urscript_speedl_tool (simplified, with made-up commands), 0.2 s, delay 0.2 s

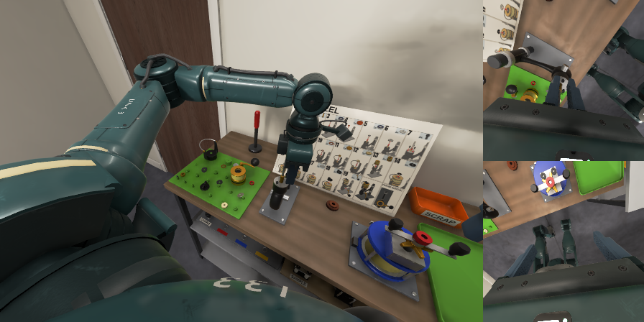R 296 165 52, 0 100 0, 80 0 -60, 110. L 128 310 306, 1 100 1, -27 1 -96, 15. Base. Head 37 40. Camera 482, 0 64 77, 100 0 0

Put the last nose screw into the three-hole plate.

right: speedl(in_tool([0.000, 0.000, 0.000, 0.00, 0.00, 0.00]), a=5)
right: rq_move(0)
left: speedl(in_tool([0.001, -0.002, -0.196, 0.00, 0.00, 0.00]), a=5)
left: rq_move(219)
set_base([0.000, 0.000, 0.00])
set_head([0.00, 0.00])
